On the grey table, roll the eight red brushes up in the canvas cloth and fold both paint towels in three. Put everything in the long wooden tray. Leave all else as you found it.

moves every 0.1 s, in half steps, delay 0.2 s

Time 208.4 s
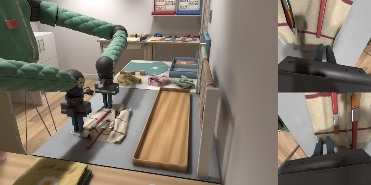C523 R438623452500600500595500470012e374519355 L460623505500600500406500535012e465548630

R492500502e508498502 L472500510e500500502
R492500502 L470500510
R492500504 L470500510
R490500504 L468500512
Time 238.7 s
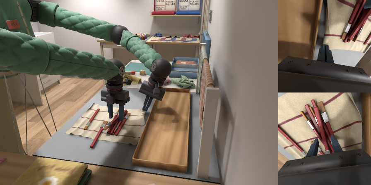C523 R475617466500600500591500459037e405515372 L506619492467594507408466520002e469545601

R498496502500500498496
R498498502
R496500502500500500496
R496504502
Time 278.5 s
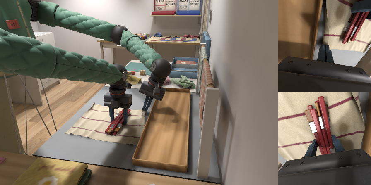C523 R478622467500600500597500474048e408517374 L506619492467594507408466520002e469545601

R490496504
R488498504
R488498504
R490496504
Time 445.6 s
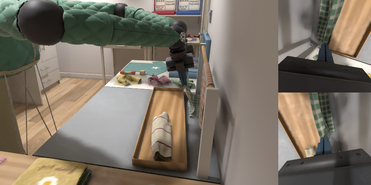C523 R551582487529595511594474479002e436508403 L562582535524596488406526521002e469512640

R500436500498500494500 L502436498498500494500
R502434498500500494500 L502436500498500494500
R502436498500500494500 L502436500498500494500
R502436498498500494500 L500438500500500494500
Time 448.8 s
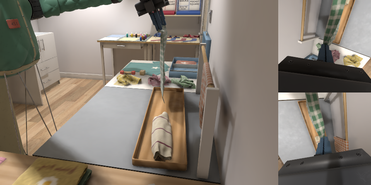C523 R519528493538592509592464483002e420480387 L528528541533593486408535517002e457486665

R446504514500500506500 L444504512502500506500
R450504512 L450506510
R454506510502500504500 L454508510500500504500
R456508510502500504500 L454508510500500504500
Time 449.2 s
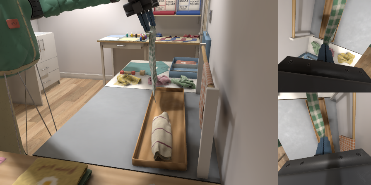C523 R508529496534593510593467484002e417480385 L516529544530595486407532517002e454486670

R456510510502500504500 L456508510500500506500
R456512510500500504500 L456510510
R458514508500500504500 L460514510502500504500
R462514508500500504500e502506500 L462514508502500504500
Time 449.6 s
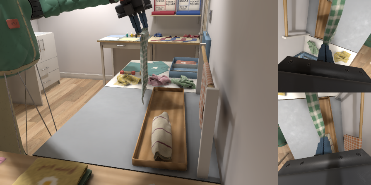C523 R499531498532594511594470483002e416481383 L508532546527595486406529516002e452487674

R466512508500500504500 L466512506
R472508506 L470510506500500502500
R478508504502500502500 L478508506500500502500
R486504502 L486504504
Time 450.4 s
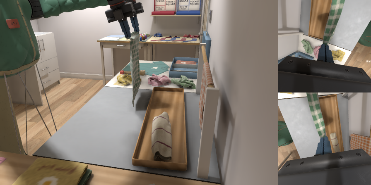C523 R490536500529595512595473483002e414482382 L498536548524596487405526517002e450489677

R496496500
hold
hold
hold
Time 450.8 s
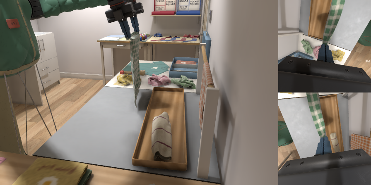C523 R489536500529595512595473483002e414482382 L498536548523596487405525517002e450488676

hold
hold
R500498500
hold
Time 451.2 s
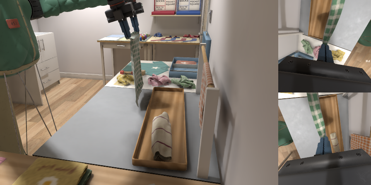C523 R489536500529595512595473483002e414482382 L498536548523596487405525517002e450488676

R498498500
hold
hold
hold
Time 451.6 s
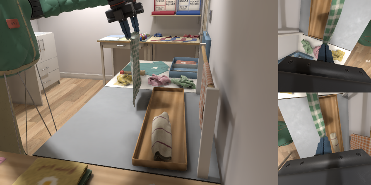C523 R490536500529595512595473483002e414482382 L498536548523596487405525517002e450488676

hold
hold
hold
hold
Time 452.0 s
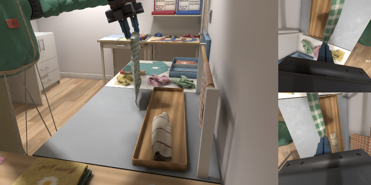C523 R490536500529595512595473483002e414482382 L498536548523596487405525517002e450488676

hold
hold
hold
hold
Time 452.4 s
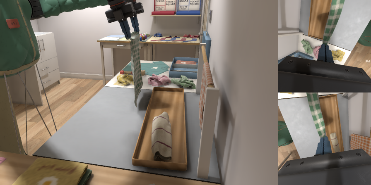C523 R490536500529595512595473483002e414482382 L498536548523596487405525517002e450488676

hold
hold
hold
hold
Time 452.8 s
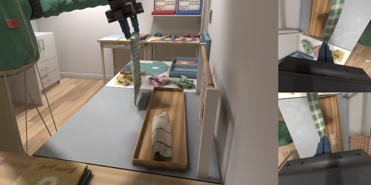C523 R490536500529595512595473483002e414482382 L498536548523596487405525517002e450488676

hold
R500500500 L498500500
R502504498 L500504500
R504510498 L504510498
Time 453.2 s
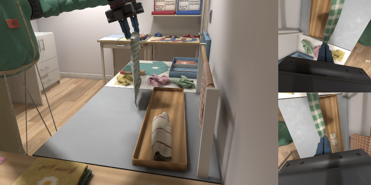C523 R490536500529595512595473483002e414482382 L498536548524596487405525517002e450488676

R506514498 L508514498
R510516498 L510516498
R512516498 L510516498
R514518496 L514518496
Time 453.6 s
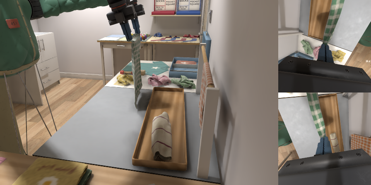C523 R492540499529595512595473483002e415484382 L501540548523596487405525517002e451490676

R516520496 L516518494
R520522494 L520520494
R524522494 L524524494
R528524492 L528526494
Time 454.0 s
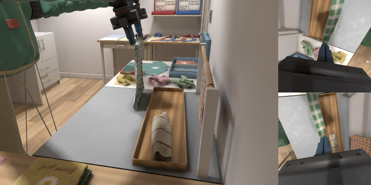C523 R496544498529595511595473483002e416486383 L504544547523596487405525517002e452492674

R530526494e518516514 L530526494
R530524494 L532524494
R530520494 L530522494
R530518492 L530518492
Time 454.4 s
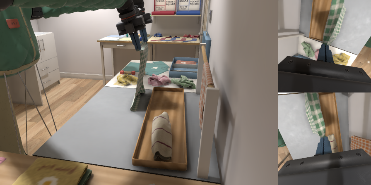C523 R502550497529595512595473483002e418489384 L511550545523596487405525517002e454495671

R532516492 L530514492
R530516492 L532514492e516508472
R528516494 L530516494
R524518494 L524518494
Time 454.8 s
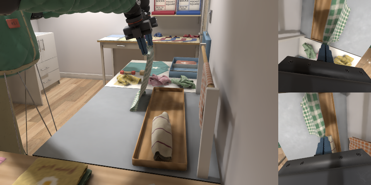C523 R509554495529595512595473483002e420492385 L518554544523596487405525517002e456497668

R520522496e518512516 L518524496
R516528498 L516528498
R514530498 L514530498
R512534496 L512534498
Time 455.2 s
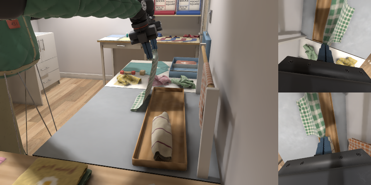C523 R514560494529595512595473483002e422493387 L523560543523596487405525517002e458499666

R512534496 L514534496
R514534496 L514532496500500498500
R516532496 L516532496
R518528496 L516530496
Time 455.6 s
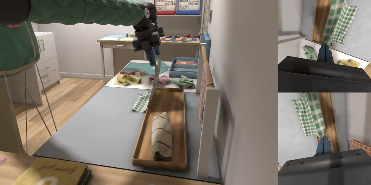C523 R517567493529595512595473483002e423497388 L526567542524596487405525517002e459503664

R520526496 L520528496
R522526496 L522524496
R524526496 L524524496
R526526494 L526526494
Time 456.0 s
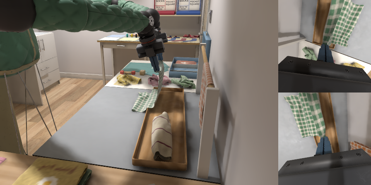C523 R522573492529595512595473483002e425501390 L530573541524596487405526517002e460506661

R526524494 L528526494
R526524494 L526524494
R526524494 L526524494
R528524494e522516524 L528524494
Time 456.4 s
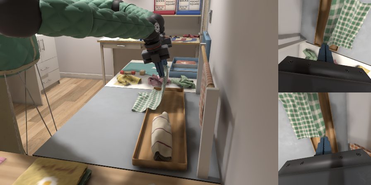C523 R528579491529595512595473483002e427504392 L536579540524596487405526517002e462510657

R528524494 L526526494
R528526494 L528526494
R528530494 L528528496
R530532492 L532532494
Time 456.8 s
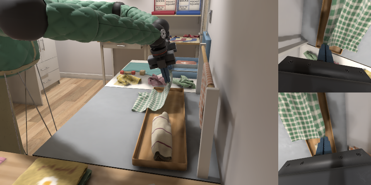C523 R534585490529595512595473483002e430507395 L542585538524596487405525517002e464513653

R532532492 L532534492
R532534492 L532534492
R532532494 L532530494
R528528494 L528526494
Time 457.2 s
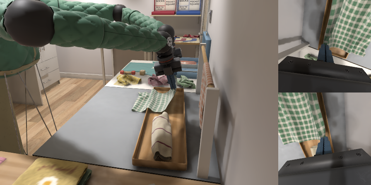C523 R541592488529595512595473483002e433511398 L549593537523596487405525517002e466517648

R524524496 L524524496
R516516496 L516516498
R508508498 L508508498
R504502498 L504502498
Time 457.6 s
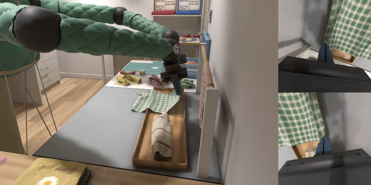C523 R546598487529595512595473483002e435514402 L555598536523596487405525517002e467520643

R500498500
hold
hold
hold
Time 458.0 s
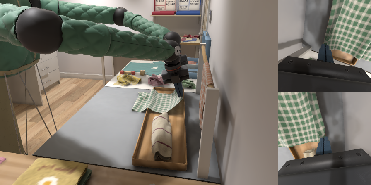C523 R547599487529595512595473483002e435515402 L556599535524596487405526517002e467521643

hold
R502496500498500498500 L502496500500500498500
R506496498498500496500 L506496500500500494500
R514496498498500492500 L514496498498500490500e506506480
R520496496498500488500 L520496496498500488500
R524496496496500484500 L524496494496500486500
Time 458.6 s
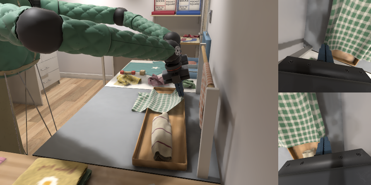C523 R549599486532594511594470483002e435515402 L557599535527595487406529517002e467520642

R526496494496500482500 L526498494496500484500
R524498496496500484500 L526498496496500484500
R522496496496500484500 L524496496496500484500
R516496498496500488500 L516496498498500488500
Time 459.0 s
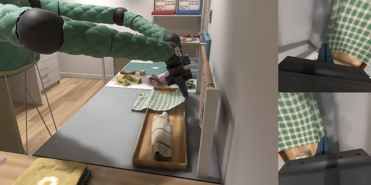C523 R555599485542590508590460484002e435516403 L563599533537592484409539516002e467521642

R510496498498500492500 L508496500498500492500
R498496500 L498496500
R486496502e504504508 L488496504
R474496506 L474498506500500498500
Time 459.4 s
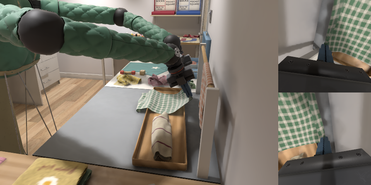C523 R557599484547588507588454485002e435516403 L566599533542589483412545515002e467522642

R468498508 L466498508
R462500508 L462500508
R464498508 L464496508
R472498506 L470498508
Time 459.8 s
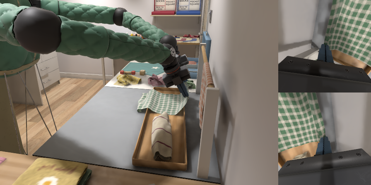C523 R551599486547588507587454485002e434515400 L560599534543589483412546515002e466521646

R478498506 L478498506
hold
hold
hold
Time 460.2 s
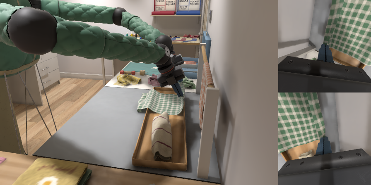C523 R547599487547588507588454485002e432515398 L556599535543589483412545515002e465521649

hold
hold
R490490502 L490488502500500502500
R484482504500500502500 L484480504
R474468506500500504500 L474468506502500504500
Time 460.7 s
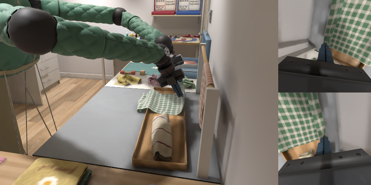C523 R547599487547588507588454485002e432515398 L555599535542589483412545515002e465521649

R466458508502500506500 L466460508502500506500
R458450508502500506500 L458450510502500506500
R454446512502500508500e496478494 L454446510502500506500
R452444512502500508500e498474496 L452446510502500508500
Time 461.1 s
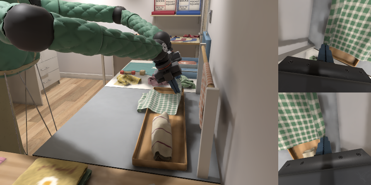C523 R542593488545589508589457484002e430511395 L550593537540590484411542516002e463517653

R454444512502500508500 L454446512502498508500e498478508
R454448510500500508500 L454446510502500508500e498472508
R454448512500500508500 L456446510502500508500
R452448510502500508500 L452446512502500508500
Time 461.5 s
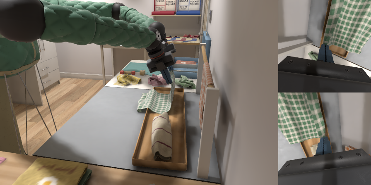C523 R532582490540591509591462484002e427504392 L541582539536592485409538516002e462510658

R454440510502500506500 L452442510500500506500
R452442512502500506500 L450444510502500506500
R452444512500500506500e496476496 L454444510502500508500
R458444510500500508500e500474502 L458444510502500508500
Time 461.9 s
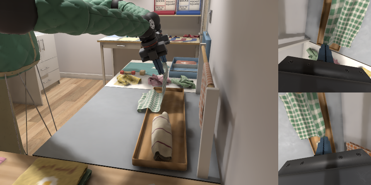C523 R523571492536593510593466484002e424499388 L531572541531594486407533516002e459505663

R462442508502500508500e498476500 L462444510500500506500
R462446508502500506500 L462446508502500506500
R466440508502500506500 L466440508502500506500
R464448508 L464446506
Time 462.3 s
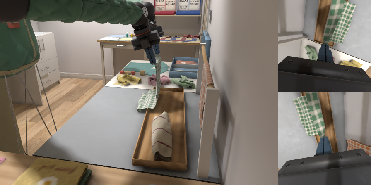C523 R515560494532594511594470483002e421493386 L523561543527595487406529517002e457499666

R466448508500500504500 L466448508500500504500
R464448510 L464448508
R464448510 L464448510
R462450508 L464450508
